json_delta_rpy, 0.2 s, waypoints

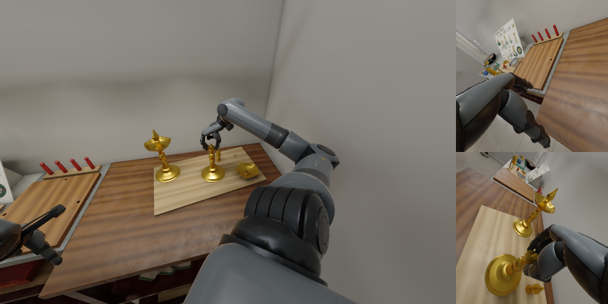R 407 -581 191, -1 0 -100, 96 28 -1, 26, tips 17 26 123, 26 70 124, 6 69 125, -13 40 59. L 605 -18 159, 0 0 -100, -100 0 0, 96, tips 17 13 122, 29 -106 123, 6 -107 125, -18 -107 121. Base. Head -65 38. Camera 86 -79 619, 33 -72 -61, -91 -42 0

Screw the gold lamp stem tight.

{"right": {"position": {"x": 1.2, "y": 0.2, "z": -0.1}, "rotation": {"roll": -0.2, "pitch": -0.1, "yaw": -27.5}, "grip": 0.12, "thumb": {"thumb_x": 2.0, "thumb_y": 14.9, "thumb_z": -4.0}, "index": {"index_x": -1.0, "index_y": -7.6, "index_z": -2.0}, "middle": {"middle_x": 0.0, "middle_y": -9.6, "middle_z": -3.0}, "ring": {"ring_x": 0.0, "ring_y": 1.0, "ring_z": -1.8}}, "left": {"position": {"x": 0.4, "y": 0.0, "z": 0.1}}}
